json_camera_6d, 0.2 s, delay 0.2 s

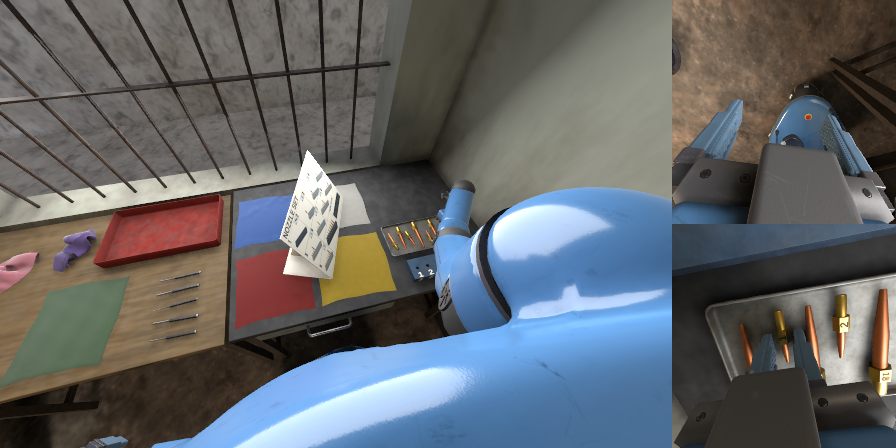R 461 35 961, 4 70 72, -97 21 -15, 24. L -562 588 535, 0 59 81, 35 -76 55, 94. Base. Head -25 54. Camera 1661, 0 -58 -81
{"right": {"position": [0.461, 0.035, 0.961], "rotation": [0.253, 0.686, -0.682, -0.967, 0.208, -0.150], "gripper": 0.024}, "left": {"position": [-0.562, 0.588, 0.535], "rotation": [-0.936, -0.283, 0.208, 0.351, -0.759, 0.548], "gripper": 0.094}, "base": [0.000, 0.000, 0.000], "head": [-0.428, 0.947]}

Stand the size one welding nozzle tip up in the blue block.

{"right": {"position": [0.461, 0.037, 0.964], "rotation": [0.253, 0.687, -0.681, -0.967, 0.208, -0.150], "gripper": 0.024}, "left": {"position": [-0.562, 0.589, 0.535], "rotation": [-0.936, -0.283, 0.208, 0.351, -0.759, 0.548], "gripper": 0.094}, "base": [0.000, 0.000, 0.000], "head": [-0.428, 0.947]}
